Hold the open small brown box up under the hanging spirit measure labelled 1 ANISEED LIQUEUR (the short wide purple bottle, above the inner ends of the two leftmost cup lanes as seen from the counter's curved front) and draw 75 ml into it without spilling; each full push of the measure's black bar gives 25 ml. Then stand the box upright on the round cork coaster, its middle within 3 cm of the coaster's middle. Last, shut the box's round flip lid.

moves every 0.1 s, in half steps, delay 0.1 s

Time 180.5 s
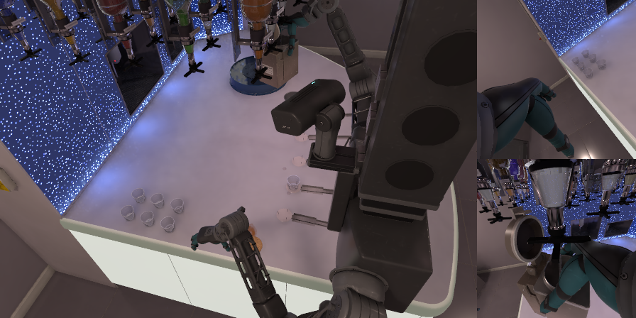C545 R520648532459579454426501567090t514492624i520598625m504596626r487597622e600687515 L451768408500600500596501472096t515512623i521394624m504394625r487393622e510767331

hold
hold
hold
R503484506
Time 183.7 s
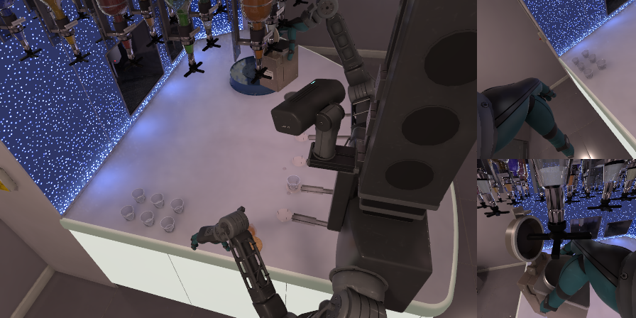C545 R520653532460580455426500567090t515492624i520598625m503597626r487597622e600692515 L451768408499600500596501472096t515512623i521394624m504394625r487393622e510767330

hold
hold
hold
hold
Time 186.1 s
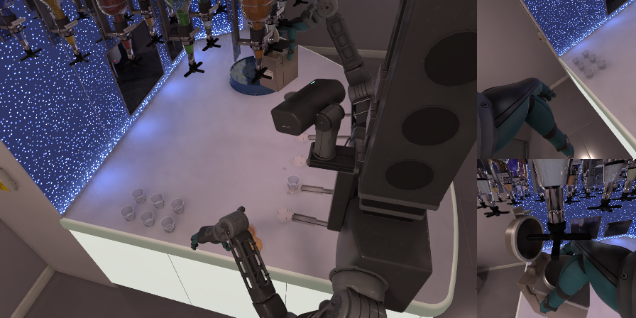C545 R520653532460580455426500567090t515492624i520598625m503597626r487597622e600692515 L451768408499600500596501472096t515512623i521394624m504394625r487393622e510767330

R500474500
R500472500
R500472500
R501478501
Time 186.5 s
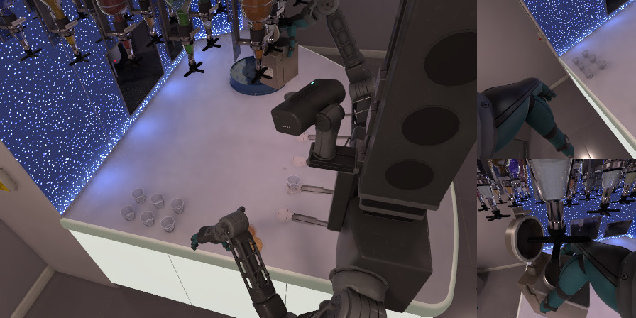C545 R520649532460579454426501567090t515492624i520598625m503597626r487597622e600687515 L451768408499600500596501472096t515512623i521394624m504394625r487393622e510767330

hold
hold
hold
hold
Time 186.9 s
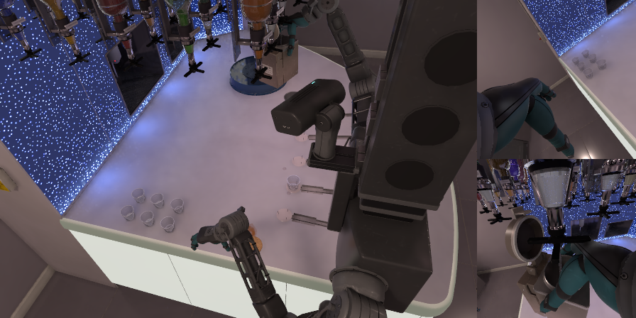C545 R520648532459579454426500567090t515492624i520598625m503597626r487597622e600688515 L451768408499600500596501472096t515512623i521394624m504394625r487393622e510767331

hold
hold
hold
hold
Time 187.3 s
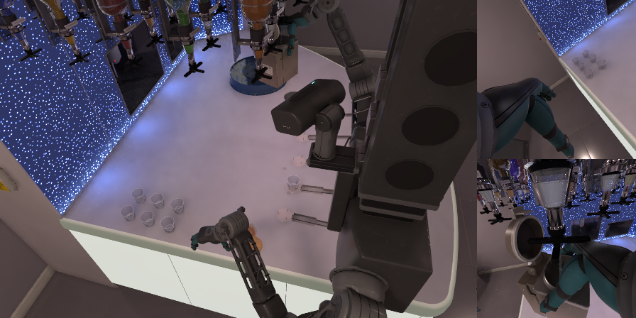C545 R520648532459578454426500567090t515492624i520598625m503597626r487597622e600688515 L451768408499600500596501472096t515512623i521394624m504394625r487393622e510767331

hold
hold
hold
hold
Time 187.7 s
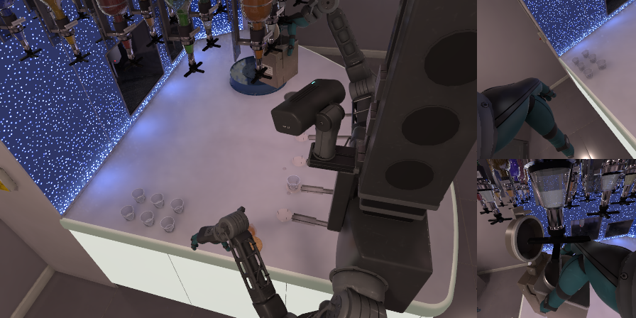C545 R520648532459578454426500567090t515492624i520598625m503597626r487597622e600688515 L451768408499600500596501472096t515512623i521394624m504394625r487393622e510767331

hold
hold
hold
hold
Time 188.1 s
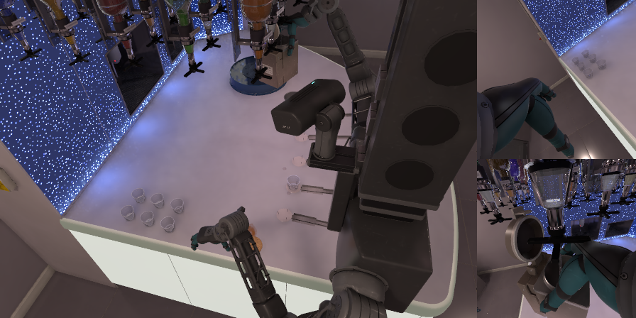C545 R520648532459578454426500567090t515492624i520598625m503597626r487597622e600688515 L451768408499600500596501472096t515512623i521394624m504394625r487393622e510767331

hold
hold
hold
hold
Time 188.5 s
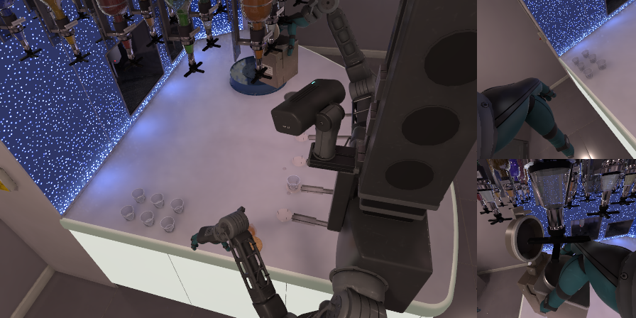C545 R520648532459578454426500567090t515492624i520598625m503597626r487597622e600688515 L451768408499600500596501472096t515512623i521394624m504394625r487393622e510767330

hold
hold
hold
hold
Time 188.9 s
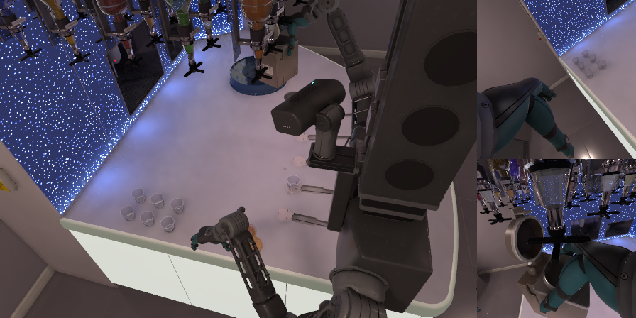C545 R520648532459578454426500567090t515492624i520598625m503597626r487597622e600688515 L451768408499600500596501472096t515512623i521394624m504394625r487393622e510767330

hold
hold
R501500504
R501510504
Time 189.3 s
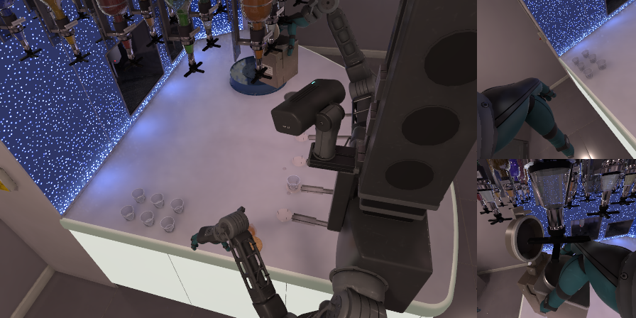C545 R520648532459578454426500567090t515492624i520598625m503597626r487597622e600688515 L451768408499600500596501472096t515512623i521394624m504394625r487393622e510767330

R500520503
R500520503
R500512503
hold
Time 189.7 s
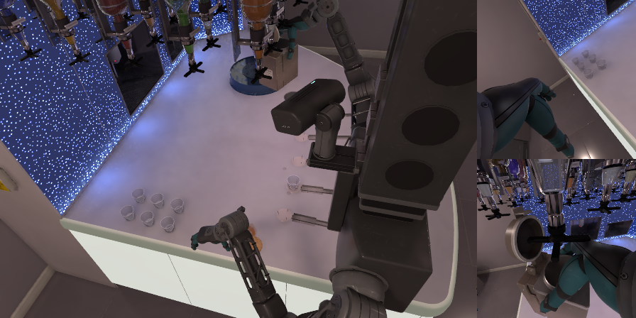C545 R520653532459579455426500567090t515492624i520598625m503597626r487597622e600692515 L451768408499600500596501472096t515512623i521394624m504394625r487393622e510767330

hold
hold
hold
hold
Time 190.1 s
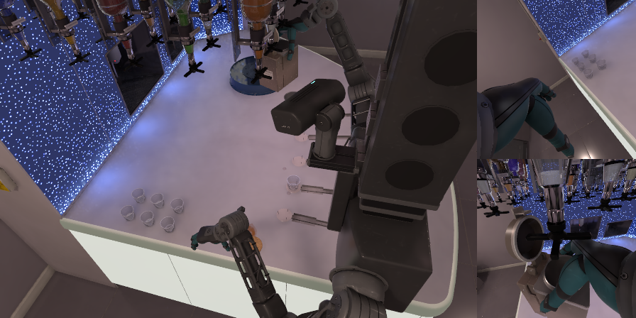C545 R520653532460580455426500567090t515492624i520598625m503597626r487597622e600692515 L451768408499600500596501472096t515512623i521394624m504394625r487393622e510767330

hold
hold
hold
hold
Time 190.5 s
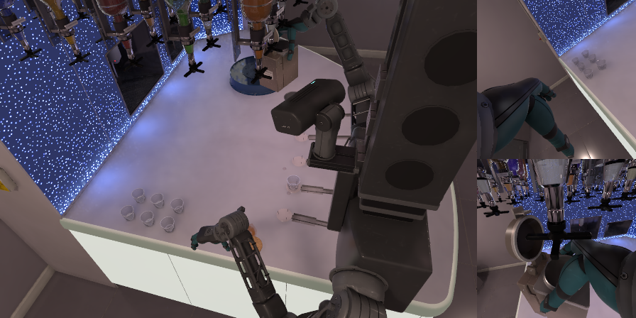C545 R520653532460580455426500567090t515492624i520598625m503597626r487597622e600692515 L451768408499600500596501472096t515512623i521394624m504394625r487393622e510767330

hold
hold
hold
hold
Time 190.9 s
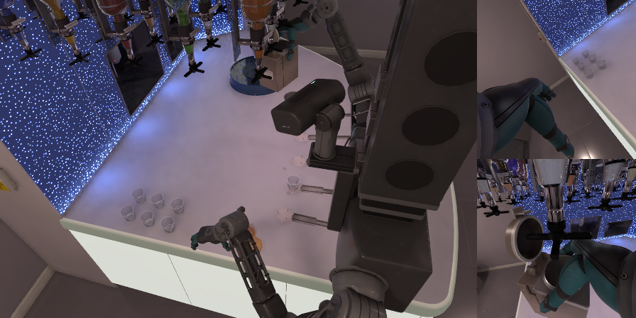C545 R520653532460580455426500567090t515492624i520598625m503597626r487597622e600692515 L451768408499600500596501472096t515512623i521394624m504394625r487393622e510767330

hold
hold
hold
hold
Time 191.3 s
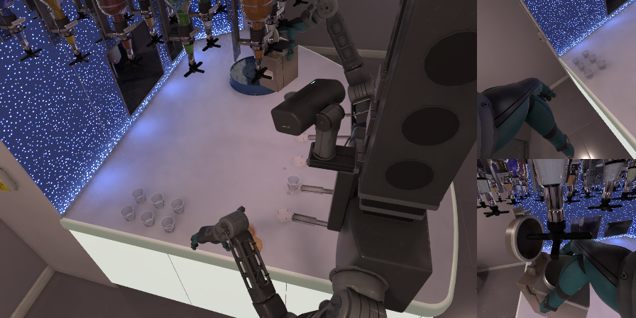C545 R520653532460580455426500567090t515492624i520598625m503597626r487597622e600692515 L451768408499600500596501472096t515512623i521394624m504394625r487393622e510767330

hold
hold
hold
hold
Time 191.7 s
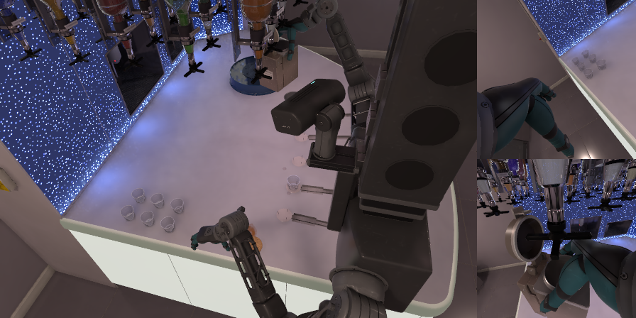C545 R520653532460580455426500567090t515492624i520598625m503597626r487597622e600692515 L451768408499600500596501472096t515512623i521394624m504394625r487393622e510767330

hold
hold
hold
hold
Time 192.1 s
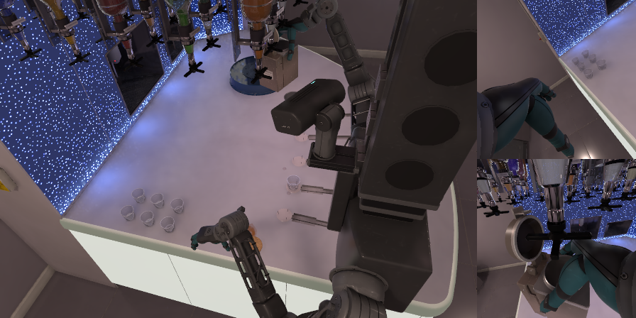C545 R520653532460580455426500567090t515492624i520598625m503597626r487597622e600692515 L451768408499600500596501472096t515512623i521394624m504394625r487393622e510767330

hold
R500494500
R501484501
R501474501
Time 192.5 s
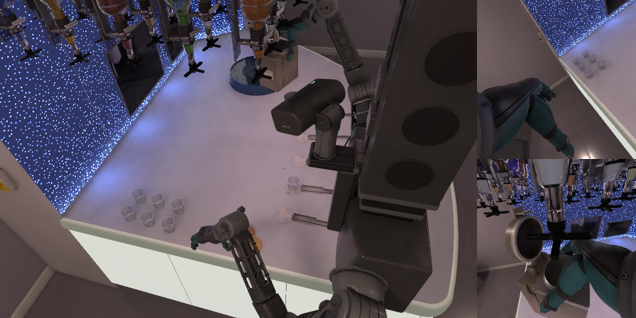C545 R520653532460580455426500567090t515492624i520598625m503597626r487597622e600691515 L451768408499600500596501472096t515512623i521394624m504394625r487393622e510767330

R501470501
R500472500
R501478501
R501486501
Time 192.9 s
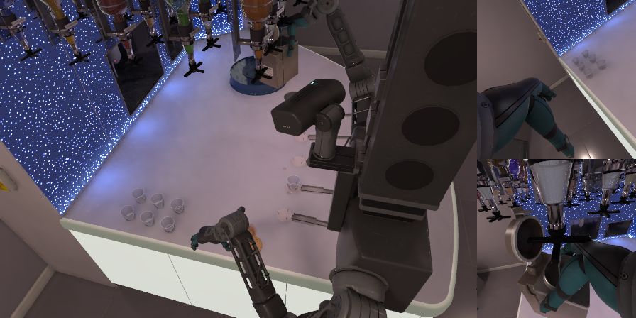C545 R520649532460579454426501567090t515492624i520598625m503597626r487597622e600687515 L451768408499600500596501472096t515512623i521394624m504394625r487393622e510767331

hold
hold
hold
hold
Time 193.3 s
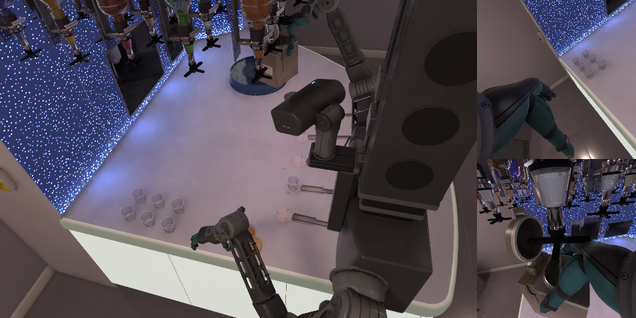C545 R520649532459579454426500567090t515492624i520598625m503597626r487597622e600688515 L451768408499600500596501472096t515512623i521394624m504394625r487393622e510767331

hold
hold
hold
hold
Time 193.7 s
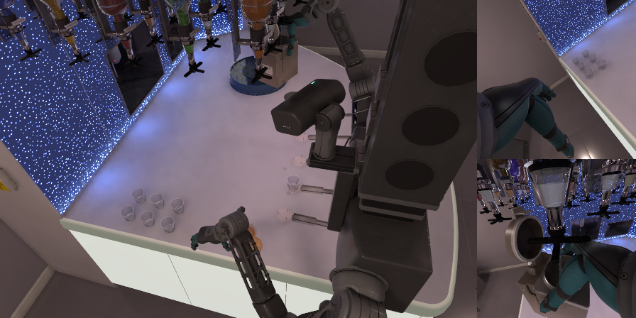C545 R520649532459579454426500567090t515492624i520598625m503597626r487597622e600688515 L451768408499600500596501472096t515512623i521394624m504394625r487393622e510767331

hold
hold
hold
hold
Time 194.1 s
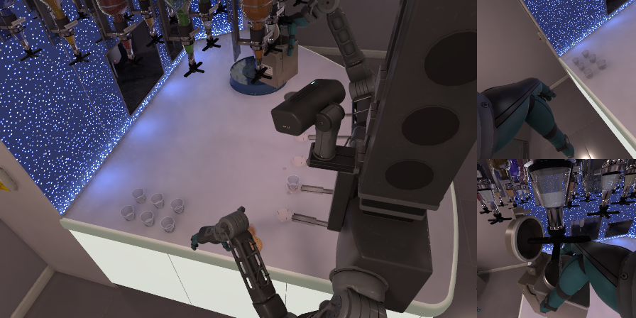C545 R520649532459579454426500567090t515492624i520598625m503597626r487597622e600688515 L451768408499600500596501472096t515512623i521394624m504394625r487393622e510767331

hold
hold
hold
hold
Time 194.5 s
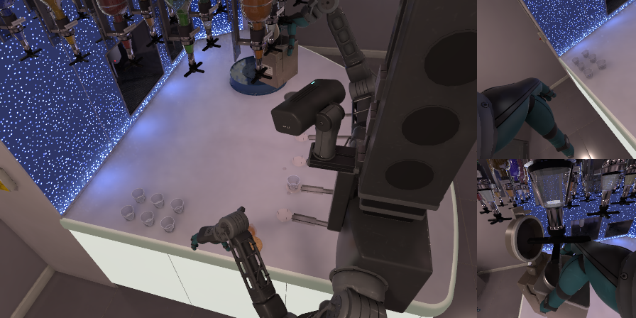C545 R520649532459579454426500567090t515492624i520598625m503597626r487597622e600688515 L451768408499600500596501472096t515512623i521394624m504394625r487393622e510767331

hold
hold
hold
hold
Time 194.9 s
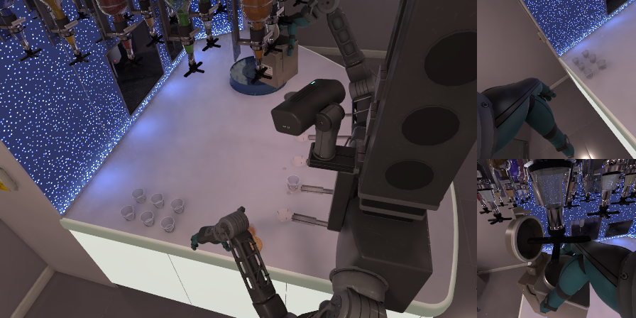C545 R520649532459579454426500567090t515492624i520598625m503597626r487597622e600688515 L451768408499600500596501472096t515512623i521394624m504394625r487393622e510767330

hold
hold
hold
hold
